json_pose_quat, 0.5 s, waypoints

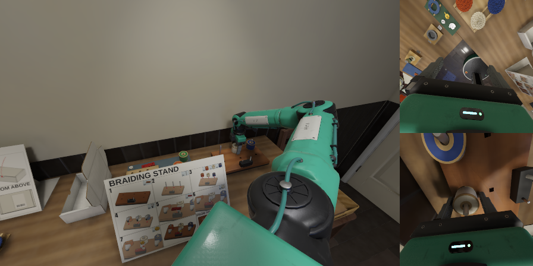R 368 -789 50, 0 0 -100, -76 65 0, 63. L 624 336 376, 0 0 -100, 0 -100 0, 110. Base. Head -53 35. Camera 107 -72 681, 49 -65 -58, -80 -60 0
{"right": {"position": [0.368, -0.789, 0.050], "rotation": [0.001, 0.419, -0.908, 0.001], "gripper": 0.063}, "left": {"position": [0.624, 0.336, 0.376], "rotation": [0.000, -1.000, -0.001, 0.001], "gripper": 0.110}, "base": [0.000, 0.000, 0.000], "head": [-0.927, 0.611]}

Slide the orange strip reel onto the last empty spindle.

{"right": {"position": [0.371, -0.784, 0.086]}, "left": {"position": [0.624, 0.336, 0.377]}, "head": [-0.926, 0.611]}
